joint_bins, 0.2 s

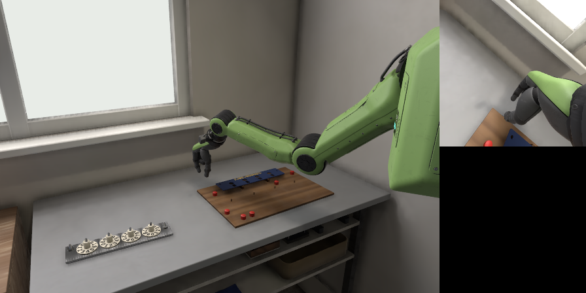R joints 37 16 67 -71 22, 669 -342 73, -1 0 -100, 88 -47 0, 16, tips 15 25 125, 15 69 125, 6 43 74, -10 40 66. Torso joints 660. Base. Camera 182 564 538, 39 -85 -34, -91 -42 -1

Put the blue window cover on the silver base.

128 128 128 128 128 43 128 128 128 128 128 128 128 128 128 128 128 128 128 104 129 109
